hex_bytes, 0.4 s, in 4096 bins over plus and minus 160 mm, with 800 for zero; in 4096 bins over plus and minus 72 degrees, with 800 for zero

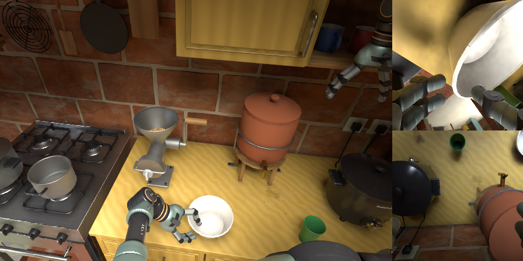R 478 335 604, 0 100 0, -99 0 14, 126, tips 0 -75 146, 12 74 147, -12 74 147. L 20 790 429, 68 73 5, 52 -53 67, 28, tips 0 24 145, 12 -21 146, -12 -21 146. Camera 874, 2 63 78, 100 -3 0

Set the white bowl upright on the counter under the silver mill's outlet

80080080080080080000080080080080080080080080080088C7D4981800800800DB98007BB7FE80083980A80083980A
